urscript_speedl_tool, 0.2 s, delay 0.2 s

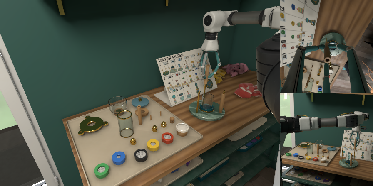R 345 389 890, 0 100 0, 30 0 -95, 12, tips 0 -12 199, 12 7 199, -10 6 199. Base. Camera 575, -3 47 88, 100 6 0

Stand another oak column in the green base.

speedl(in_tool([-0.003, -0.003, 0.156, 0.00, 0.00, 0.00]), a=5)
rq_move(255)
set_thumb([0.000, 0.000, 0.000])
set_index([0.010, 0.010, 0.010])
set_middle([-0.010, 0.009, 0.005])
set_base([0.000, 0.000, 0.00])
